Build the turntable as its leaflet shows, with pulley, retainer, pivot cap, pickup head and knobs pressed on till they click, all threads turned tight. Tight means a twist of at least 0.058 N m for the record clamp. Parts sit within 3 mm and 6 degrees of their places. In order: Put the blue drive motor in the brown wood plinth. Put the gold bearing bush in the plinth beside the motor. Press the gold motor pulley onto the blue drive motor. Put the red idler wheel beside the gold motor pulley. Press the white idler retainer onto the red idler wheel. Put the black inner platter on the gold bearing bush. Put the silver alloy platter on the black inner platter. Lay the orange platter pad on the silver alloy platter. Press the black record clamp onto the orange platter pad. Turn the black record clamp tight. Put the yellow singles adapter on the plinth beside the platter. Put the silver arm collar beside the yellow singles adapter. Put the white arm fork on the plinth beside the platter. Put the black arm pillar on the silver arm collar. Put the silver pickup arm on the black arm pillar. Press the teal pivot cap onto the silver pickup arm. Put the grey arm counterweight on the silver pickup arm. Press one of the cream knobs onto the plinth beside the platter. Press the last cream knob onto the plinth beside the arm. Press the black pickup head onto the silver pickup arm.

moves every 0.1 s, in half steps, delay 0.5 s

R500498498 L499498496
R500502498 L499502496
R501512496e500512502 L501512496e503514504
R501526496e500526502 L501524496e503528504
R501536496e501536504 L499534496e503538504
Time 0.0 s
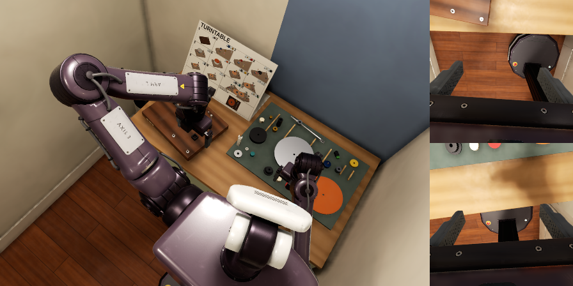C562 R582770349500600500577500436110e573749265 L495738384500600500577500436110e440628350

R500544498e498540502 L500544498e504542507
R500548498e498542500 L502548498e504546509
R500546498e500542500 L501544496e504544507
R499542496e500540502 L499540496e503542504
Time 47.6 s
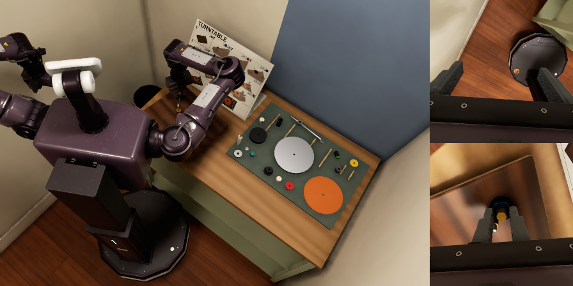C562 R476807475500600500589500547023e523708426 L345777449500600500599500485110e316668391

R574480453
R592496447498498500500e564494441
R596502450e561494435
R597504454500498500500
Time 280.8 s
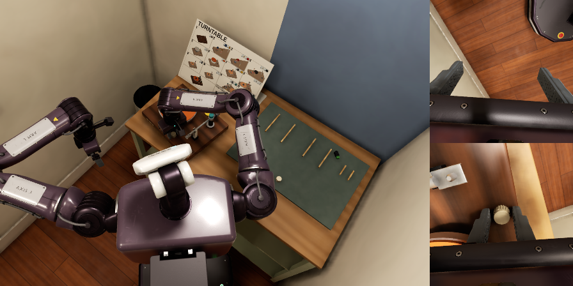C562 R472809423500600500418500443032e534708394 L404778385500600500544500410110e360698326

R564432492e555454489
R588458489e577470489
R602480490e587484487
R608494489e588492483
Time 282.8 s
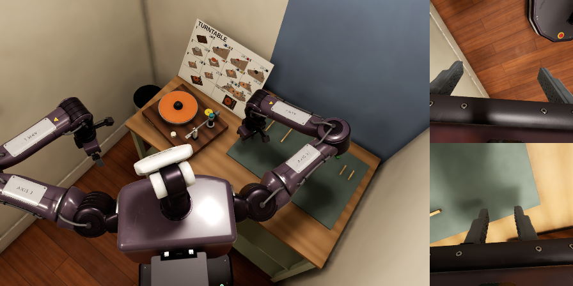C562 R555802415499600500418499443037e600702366 L404778385500600500544500410110e360698326

R524506497
hold
hold
hold
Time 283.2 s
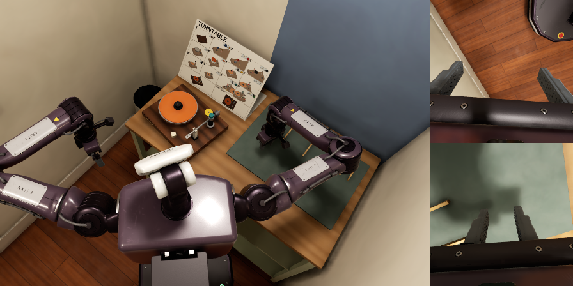C562 R575809412499600499417499444037e609710355 L404778385500600500544500410110e360698326

hold
hold
R497498496
hold
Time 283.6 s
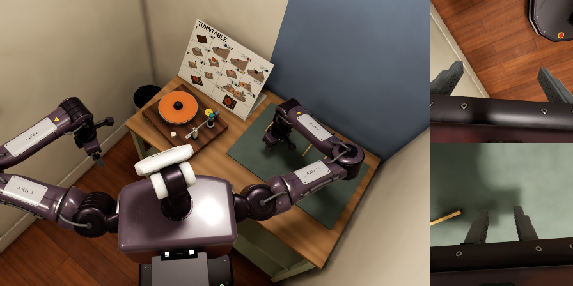C562 R579810412500600500417499444037e610713351 L404778385500600500544500410110e360699326

R498498498
hold
hold
hold
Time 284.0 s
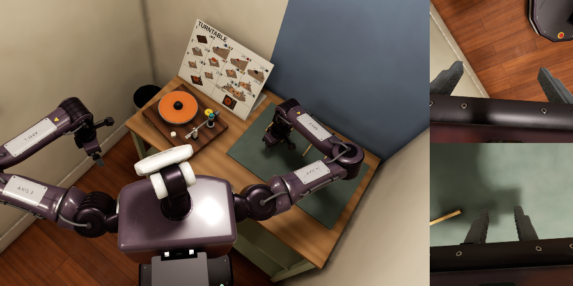C562 R579810412500600500417500444037e610713351 L404778385500600500544500410110e360699326

hold
B498504492
B494511476
B490520459
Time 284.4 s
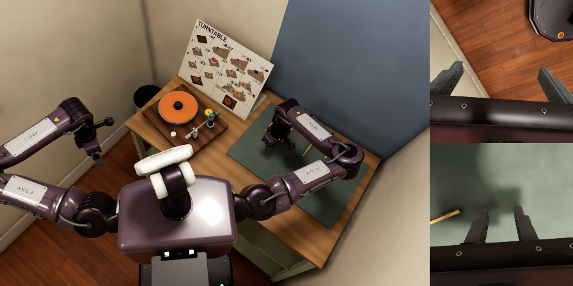C562 R579810412500600500417500444037e610713352 L404778385500600500544500410110e360699326

B487527447
B486530442
B487527445
B490522456
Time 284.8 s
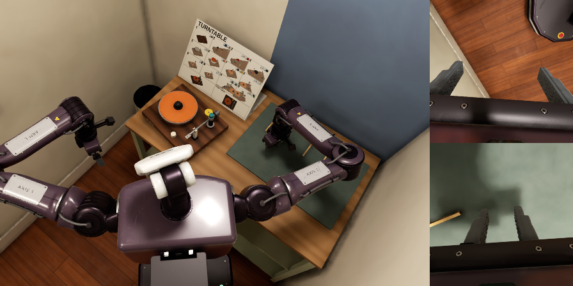C562 R580810410500600499416499445037e610713350 L405778386500600500542500409110e360699327

B493513472
B498505489
R504502499
hold
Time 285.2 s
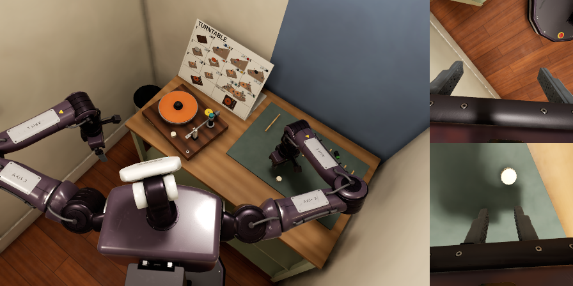C562 R585810387500600500409500460037e607713325 L408778391500600501527500404110e356699339

hold
hold
hold
hold
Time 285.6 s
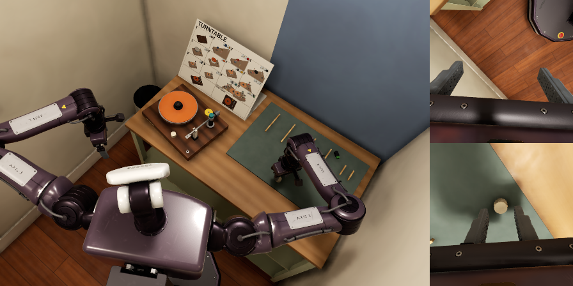C562 R587810377500600500406500466037e603713311 L410778394500600500520500402110e354698349

hold
hold
hold
hold
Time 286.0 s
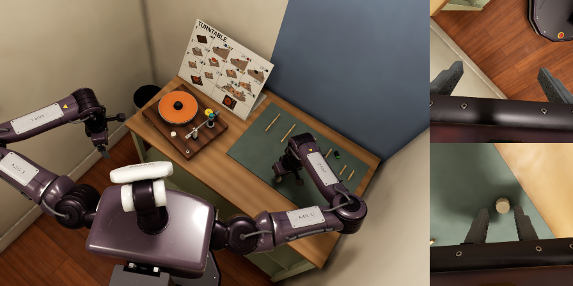C562 R587810378500600500406500466037e603713311 L411778394500600500520500402110e354699348

R498518498
R496536501
R496540501e499518515
R496534501e500522510
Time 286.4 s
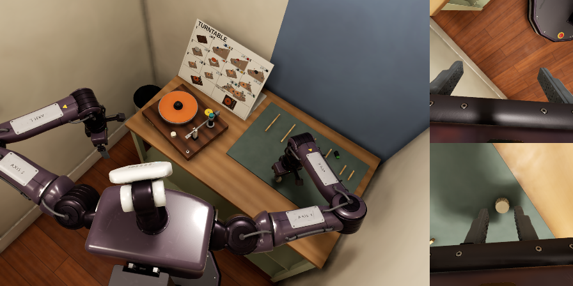C562 R587810378500600500406500466037e603713311 L411778394500600500520500402110e354699348

R500520498
hold
hold
R498498498502500500475
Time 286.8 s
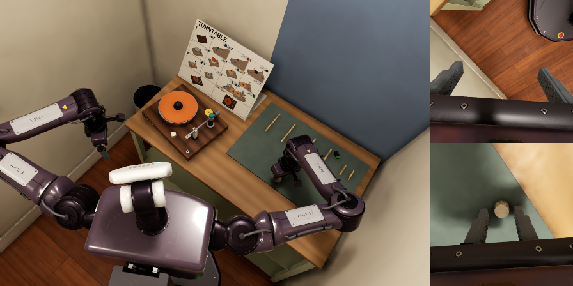C562 R587815378500600500406500466037e602714313 L411778394500600500520500402110e354699348

R498498498
hold
hold
hold
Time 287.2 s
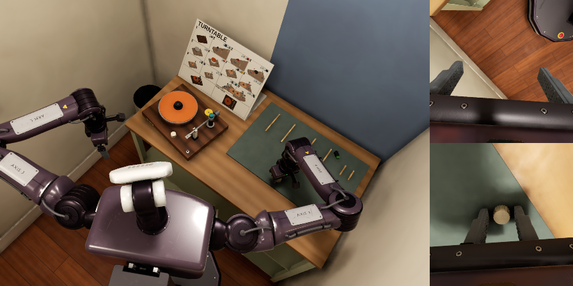C562 R587819378500600500406500466037e602717314 L411778394500600500520500402110e354699348

hold
hold
hold
hold
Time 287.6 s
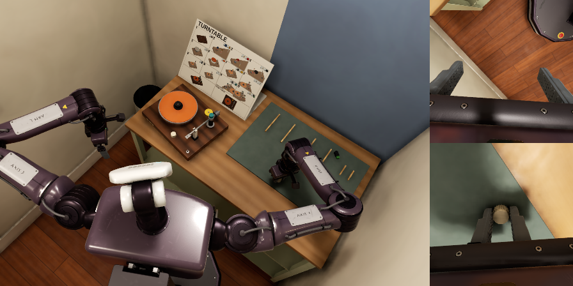C562 R586819378500600500406500466022e602717313 L411778394500600500520500402110e354699348

hold
hold
hold
hold
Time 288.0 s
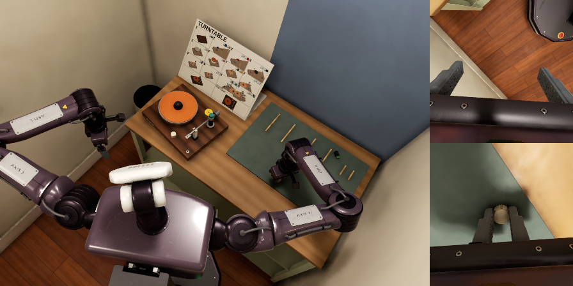C562 R586819378500600500406500466022e602717313 L411778394500600500520500402110e354699348

hold
hold
R500480498
R500464498
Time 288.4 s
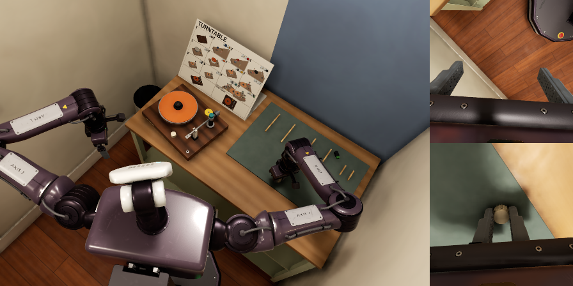C562 R587819378500600500406500466022e602717313 L411778394500600500520500402110e354699348

R500470498
R500484498
hold
R498498498
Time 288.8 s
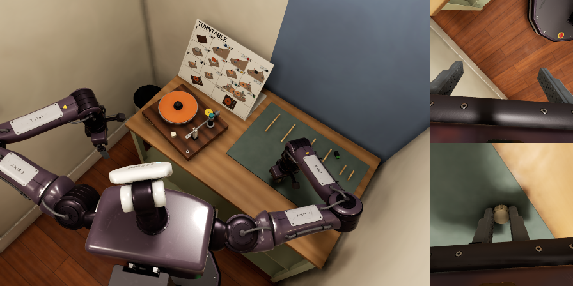C562 R587819378500600500406500466022e603717313 L411778394500600500520500402110e354699348

hold
hold
hold
B502498502
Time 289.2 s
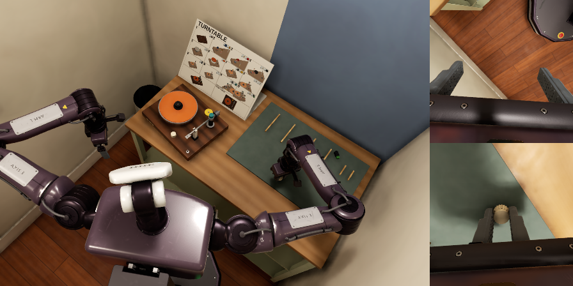C562 R587814378500600500406500466022e603716312 L411778394500600500520500402110e354699348

B509489510
B518477522
R507504503498500500500 B527467532
B530464535
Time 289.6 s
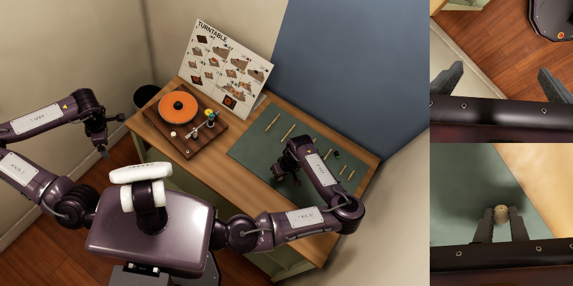C562 R586814378500600500406500466022e603716312 L411778394500600500520500402110e354699348

B527467531
B518477522
B508490510
hold
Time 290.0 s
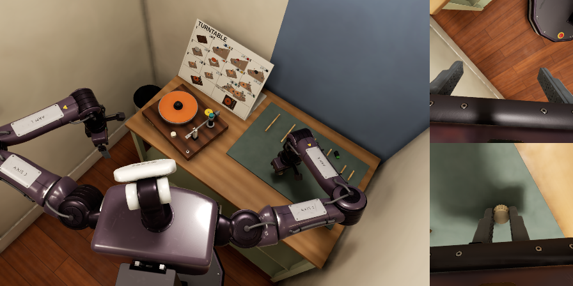C562 R588813387500600501408501462022e607716319 L412778395501600501525500403110e358699348

hold
hold
hold
hold
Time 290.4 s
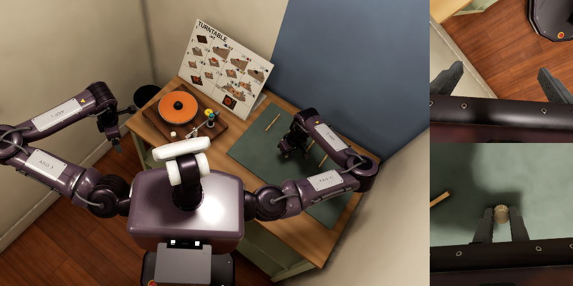C562 R596815406499600499411499454022e619716341 L420778400499600500532500405110e368699346

hold
hold
hold
hold
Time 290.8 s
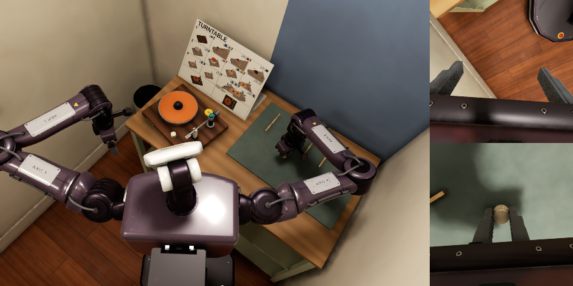C562 R594813404500600500411500454022e619716341 L417778398500600501532500405110e368699345

hold
hold
hold
hold
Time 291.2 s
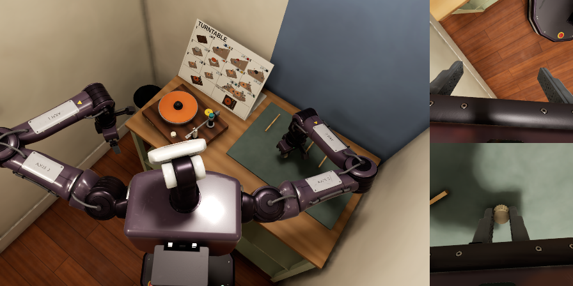C562 R595814405500600500411500454022e619716342 L418778399500600500532500405110e368699346

hold
R471492498
R440484497500502500500
R414482497500504500500
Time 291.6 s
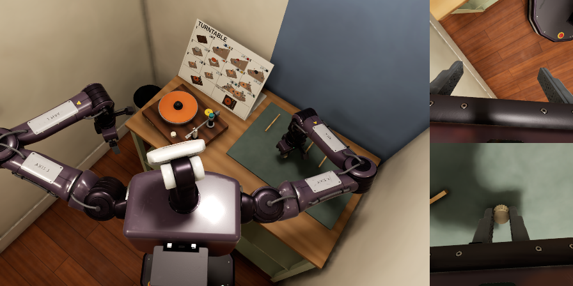C562 R595814405500600500411500454022e619716342 L418778399500600500532500405110e368699346

R397484496
R391484495500504500500
R391482497e462486567
R393484495500504500500e458484567
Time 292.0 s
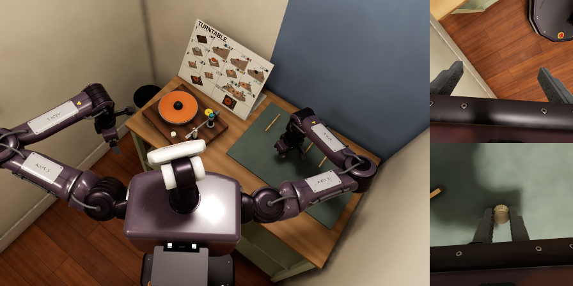C562 R591813405500600500411500455022e619716342 L418778399500600500532500405110e368699346

R393484495e450488569
R393484497500504502500
R393482497e436480568
R393484495500504500500e428470567
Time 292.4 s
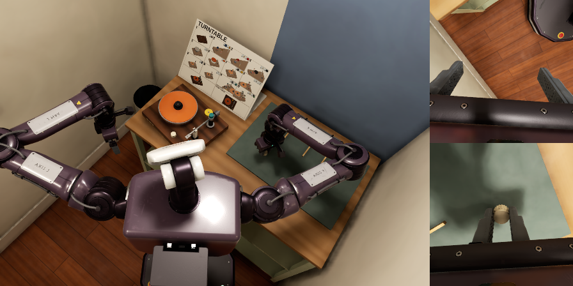C562 R568809405500600500410500457022e615714351 L418778399500600500532500405110e368699346

R393484497500504500500e421482564
R393484495e419488557
R393484497500504502500e410476550
R395482496e405478543
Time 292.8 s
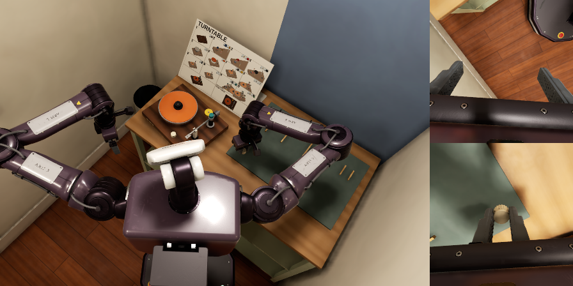C562 R545806404500600500408500460022e605711366 L418778399500600500532500405110e368699346

R395482496500504500500e403488537
R397484496e404486529
R405486496500502502500e406478519
R426488496500502502500
